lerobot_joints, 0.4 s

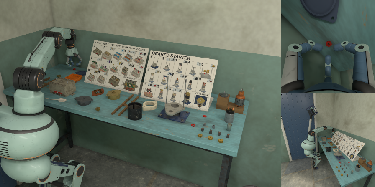R joints -22 58 37 -7 71 -93, 640 260 31, 9 -1 -100, -45 89 -4, 32, tips 0 -24 133, 20 12 132, -21 12 133. Torso joints 181. Base. Camera -962 -1050 783, 81 38 -44, 43 -90 1
{"j1.pos": -22.4, "j2.pos": 57.9, "j3.pos": 36.6, "j4.pos": -6.6, "j5.pos": 70.9, "j6.pos": -92.8, "grip.pos": 22, "thumb_x.pos": 0.0, "thumb_y.pos": -24.1, "thumb_z.pos": 132.5, "index_x.pos": 20.4, "index_y.pos": 12.2, "index_z.pos": 132.4, "middle_x.pos": -20.7, "middle_y.pos": 12.0, "middle_z.pos": 132.7, "t1.pos": 180.8, "forward.pos": 0.0, "left.pos": 0.0, "turn_left.pos": 0.0}

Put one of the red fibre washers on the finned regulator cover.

{"j1.pos": -22.3, "j2.pos": 58.6, "j3.pos": 37.1, "j4.pos": -6.5, "j5.pos": 69.1, "j6.pos": -92.6, "grip.pos": 23, "thumb_x.pos": 0.0, "thumb_y.pos": -23.9, "thumb_z.pos": 132.4, "index_x.pos": 20.4, "index_y.pos": 12.4, "index_z.pos": 132.4, "middle_x.pos": -20.9, "middle_y.pos": 12.4, "middle_z.pos": 132.7, "t1.pos": 180.8, "forward.pos": -0.2, "left.pos": 0.2, "turn_left.pos": 0.0}
